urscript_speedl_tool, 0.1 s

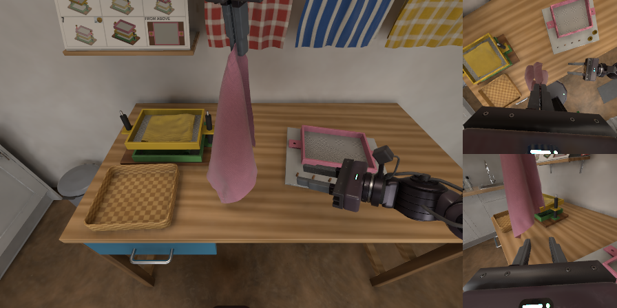R 181 400 301, -80 33 51, 54 0 84, 36. L 13 126 365, 14 98 13, 82 -4 -57, 2. Base. Head 0 47. Camera 594, 0 73 68, 100 0 0

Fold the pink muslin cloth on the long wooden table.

speedl(in_tool([0.009, -0.017, 0.020, -0.04, 0.09, -0.03]), a=5) # right
rq_move(171) # right
speedl(in_tool([-0.009, -0.019, -0.003, -0.07, -0.04, 0.50]), a=5) # left
rq_move(255) # left
set_base([0.000, 0.000, 0.00])
set_head([0.00, 0.00])
